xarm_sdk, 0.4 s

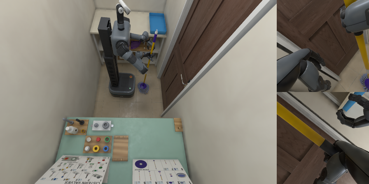R 459 24 880, 84 -54 -3, 53 84 -2, 33, tips 17 -10 123, 24 40 66, 6 39 66, -13 36 60. L 414 230 828, 1 -1 -100, -97 25 -1, 44, tips 17 -17 123, 26 -77 124, 6 -77 125, -15 -78 121. Base. Camera 212 -1066 2051, 4 44 -90, 100 4 6
right.set_servo_cartesian([459.2, 24.1, 880.0, -148.5, 87.7, 179.1])
right.set_gripper_position(290)
right.move_thumb(16.8, -9.8, 122.8)
right.move_index(24.4, 39.7, 66.4)
right.move_middle(5.6, 39.2, 65.7)
right.move_ring(-12.9, 36.2, 60.1)
left.set_servo_cartesian([414.5, 230.4, 828.1, -179.4, -0.3, -104.2])
left.set_gripper_position(390)
left.move_thumb(16.8, -16.5, 123.4)
left.move_index(26.3, -77.2, 124.4)
left.move_middle(5.6, -77.0, 124.6)
left.move_ring(-15.3, -77.6, 121.1)
base.move(0.0, 0.0, 0.0)

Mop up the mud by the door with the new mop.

right.set_servo_cartesian([469.4, -63.9, 880.9, -159.2, 87.2, 168.5])
right.set_gripper_position(312)
right.move_thumb(16.8, -9.9, 123.1)
right.move_index(24.3, 41.8, 63.4)
right.move_middle(5.6, 42.2, 61.3)
right.move_ring(-12.9, 38.4, 58.0)
left.set_servo_cartesian([414.1, 229.1, 828.8, -179.4, -0.1, -104.2])
left.set_gripper_position(387)
left.move_thumb(17.0, -16.6, 123.5)
left.move_index(26.6, -77.3, 124.4)
left.move_middle(5.6, -76.9, 124.5)
left.move_ring(-15.6, -77.5, 121.0)
